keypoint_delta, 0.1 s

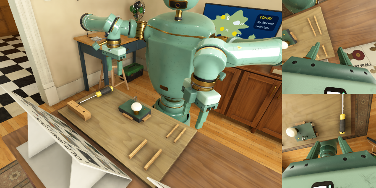R -114 370 750, -1 100 -1, -77 0 64, 59. L 181 363 413, -1 100 0, 36 1 -93, 60. Base. Camera 551, 2 56 83, 100 -4 0

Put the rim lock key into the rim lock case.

R498499501500499501500499501 L500500500 B500500500
